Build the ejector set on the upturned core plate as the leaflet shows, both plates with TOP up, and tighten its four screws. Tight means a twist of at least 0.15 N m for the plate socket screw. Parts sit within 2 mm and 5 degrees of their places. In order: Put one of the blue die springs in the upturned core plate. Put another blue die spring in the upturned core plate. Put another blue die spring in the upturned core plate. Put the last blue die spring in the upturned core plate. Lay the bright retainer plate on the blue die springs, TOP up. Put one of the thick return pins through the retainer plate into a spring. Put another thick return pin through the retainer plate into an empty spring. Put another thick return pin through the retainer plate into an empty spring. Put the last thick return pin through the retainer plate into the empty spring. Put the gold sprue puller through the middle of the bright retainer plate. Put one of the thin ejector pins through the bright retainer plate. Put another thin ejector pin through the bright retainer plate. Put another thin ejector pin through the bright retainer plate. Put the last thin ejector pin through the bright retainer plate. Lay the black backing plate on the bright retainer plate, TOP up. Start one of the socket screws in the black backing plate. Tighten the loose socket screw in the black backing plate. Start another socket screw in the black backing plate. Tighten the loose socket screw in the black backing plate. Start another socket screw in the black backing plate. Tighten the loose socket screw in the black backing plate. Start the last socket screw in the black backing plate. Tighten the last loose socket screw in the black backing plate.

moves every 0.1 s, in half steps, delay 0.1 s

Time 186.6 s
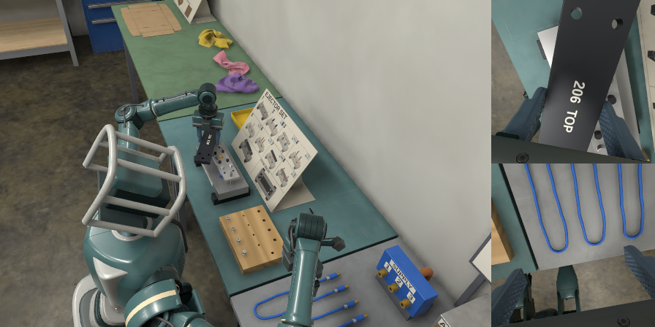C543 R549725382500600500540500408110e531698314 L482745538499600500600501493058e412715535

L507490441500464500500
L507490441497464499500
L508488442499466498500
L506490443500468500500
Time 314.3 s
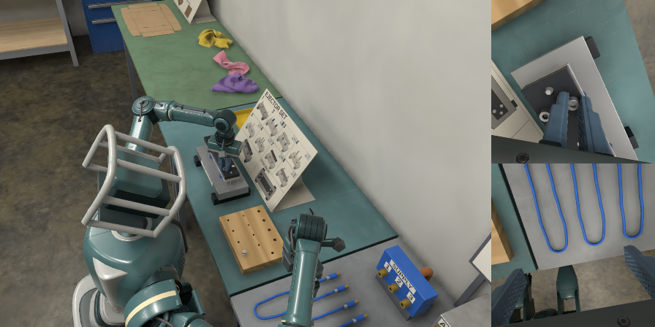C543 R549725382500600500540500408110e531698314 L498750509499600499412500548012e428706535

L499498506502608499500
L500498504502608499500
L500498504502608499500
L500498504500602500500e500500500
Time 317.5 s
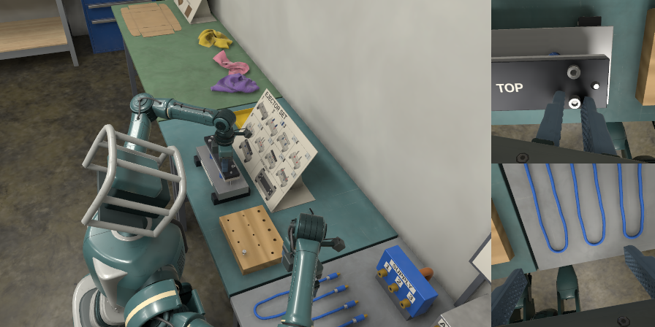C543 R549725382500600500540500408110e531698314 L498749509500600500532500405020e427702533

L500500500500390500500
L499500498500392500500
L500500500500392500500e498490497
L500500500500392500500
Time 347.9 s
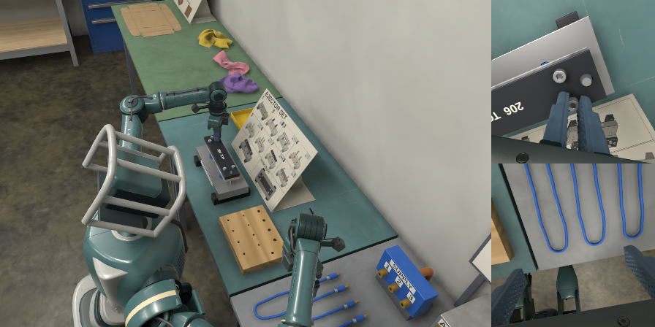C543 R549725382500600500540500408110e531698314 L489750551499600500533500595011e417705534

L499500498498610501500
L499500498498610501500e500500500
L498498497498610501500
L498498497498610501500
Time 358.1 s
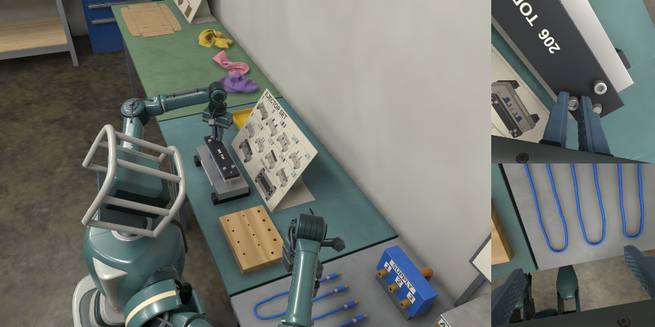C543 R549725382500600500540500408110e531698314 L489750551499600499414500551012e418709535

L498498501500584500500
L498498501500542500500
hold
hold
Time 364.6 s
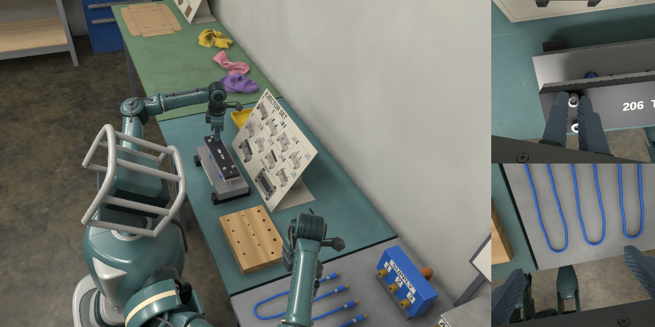C543 R549725382500600500540500408110e531698314 L489750551499600500483500402012e417707535

L501498497500606500500
L501498497500604500500e500500500
L501498497498608501500
L500498496498608501500
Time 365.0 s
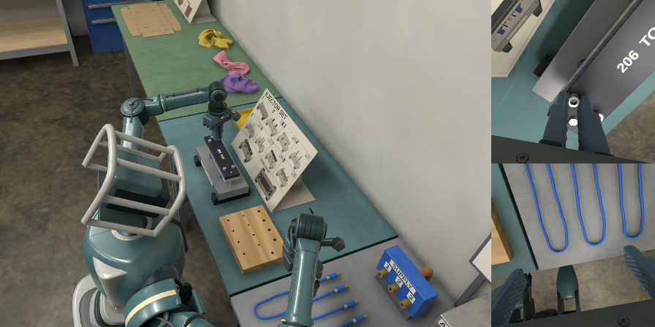C543 R549725382500600500540500408110e531698314 L489750552499600500418499443012e418708535

L498500497500584500500e500500500
L496500498500542500500
hold
L496500498498500501500
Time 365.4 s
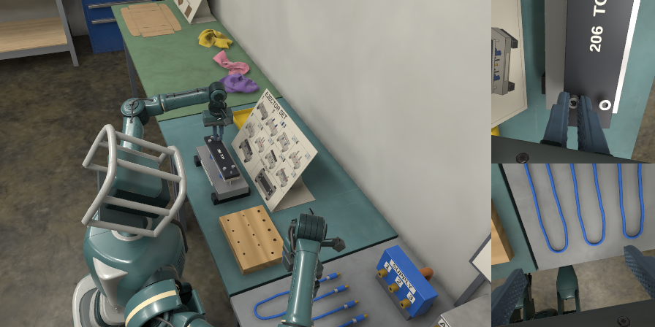C543 R549725382500600500540500408110e531698314 L490750551500600500402500479011e418708535

hold
L496500498498498501510
L496500498498498501509
hold
L500500500
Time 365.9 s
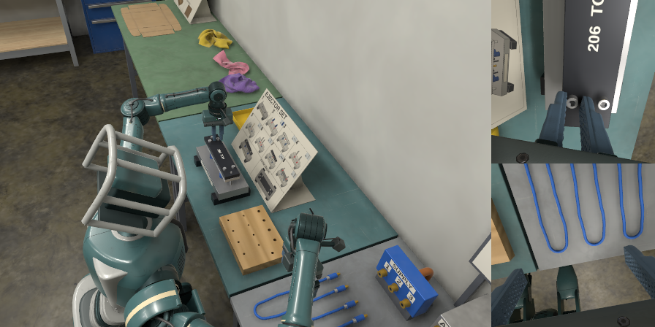C543 R549725382500600500540500408110e531698314 L489750551500600500402500479020e417708535

L501492502
L500480500
L499466498
L496458498
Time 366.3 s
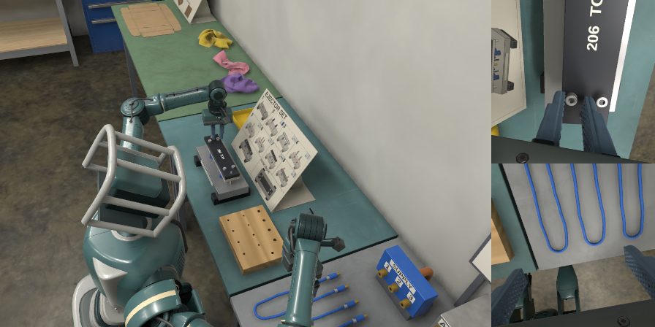C543 R549725382500600500540500408110e531698314 L489748551499600499402499478020e418708535

L493446497
L492430498
L491418497e512468492
L490416495e510462489
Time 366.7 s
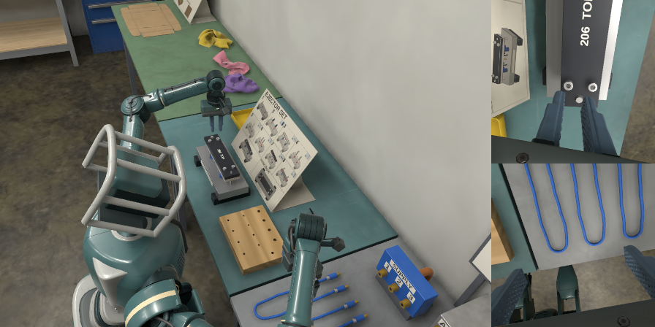C543 R549725382500600500540500408110e531698314 L488736551500600499402499478020e419704534

L492434495
L493462497
L497484499
hold
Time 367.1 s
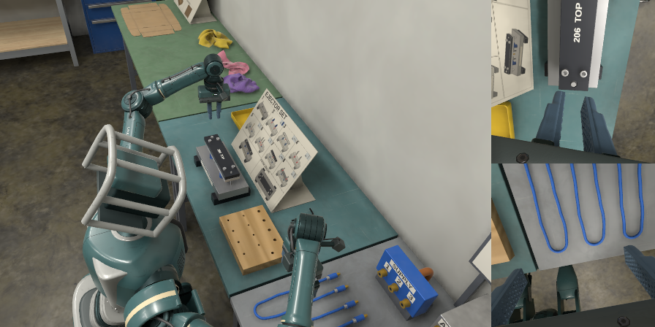C543 R549725382500600500540500408110e531698314 L486721550499600499402499478020e421698532

hold
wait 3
L499502498
hold
hold
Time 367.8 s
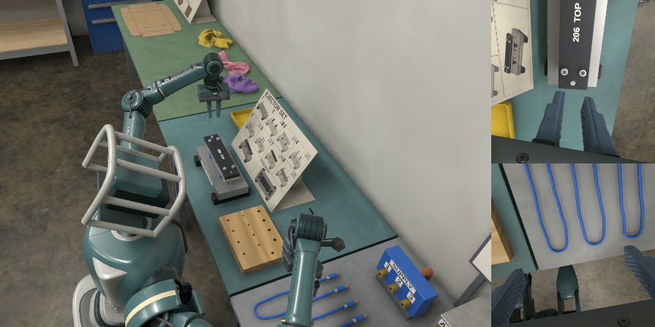C543 R549725382500600500540500408110e531698314 L486721550499600499402499478020e421698532

hold
hold
hold
hold
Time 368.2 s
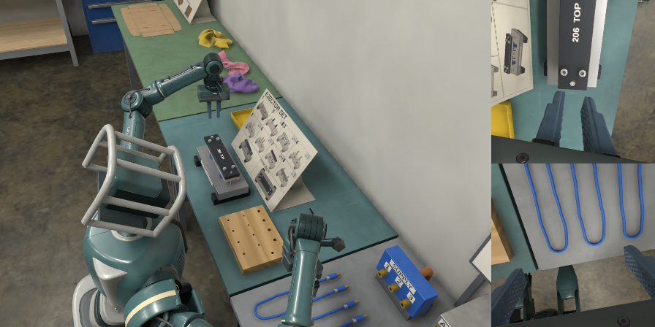C543 R549725382500600500540500408110e531698314 L486721550499600499402499478020e421698532

hold
hold
hold
hold
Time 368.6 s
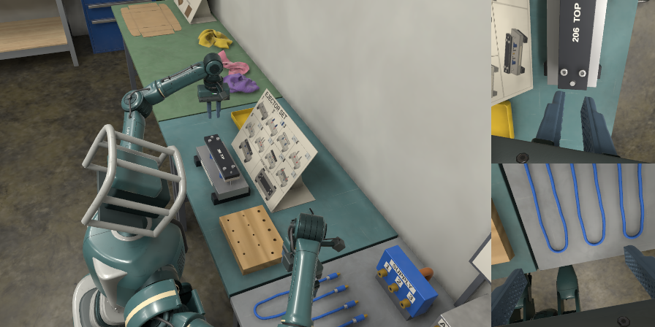C543 R549725382500600500540500408110e531698314 L486721550499600499402499478020e421698532

done
